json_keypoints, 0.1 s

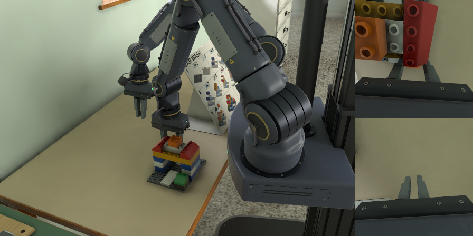R 503 -137 80, 5 16 -99, 95 -30 0, 13. L 358 5 43, 0 0 -100, 95 -30 0, 41. Base. Camera 141 847 639, 20 -85 -49, -98 -18 -7
{"right": {"points": [497.5, -155.5, 198.6, 487.3, -131.6, 80.3, 519.1, -141.6, 80.2]}, "left": {"points": [358.3, 5.0, 163.3, 387.4, -3.9, 43.2, 328.9, 14.4, 43.3]}, "base": [0.0, 0.0, 0.000]}

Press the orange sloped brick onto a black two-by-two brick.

{"right": {"points": [497.3, -155.5, 198.6, 487.2, -131.6, 80.2, 519.0, -141.6, 80.2]}, "left": {"points": [357.8, 5.3, 164.1, 387.0, -3.6, 44.1, 328.4, 14.7, 44.2]}, "base": [0.1, 0.1, 0.000]}
